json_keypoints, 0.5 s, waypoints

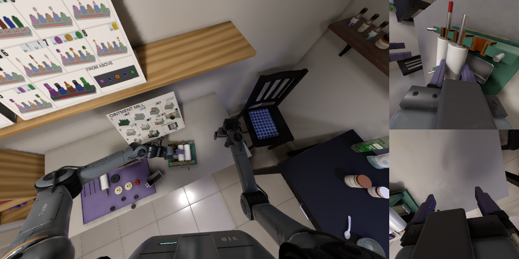R 468 -208 117, 0 0 -100, 0 -100 0, 94. L 388 81 83, 3 -72 -70, -3 69 -72, 39. Base. Camera 216 -3 940, 36 -2 -93, -6 -100 0
{"right": {"points": [468.5, -207.9, 236.8, 468.5, -150.9, 116.8, 468.5, -264.9, 116.8]}, "left": {"points": [383.7, 167.4, 166.6, 386.8, 101.8, 61.9, 388.7, 60.7, 104.4]}, "base": [0.0, 0.0, 0.000]}

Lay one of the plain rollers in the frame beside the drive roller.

{"right": {"points": [468.7, -207.7, 237.0, 468.7, -150.7, 117.0, 468.7, -264.7, 116.9]}, "left": {"points": [383.7, 167.4, 163.2, 386.6, 105.7, 54.4, 388.8, 56.7, 105.2]}, "base": [-0.1, -0.1, 0.000]}
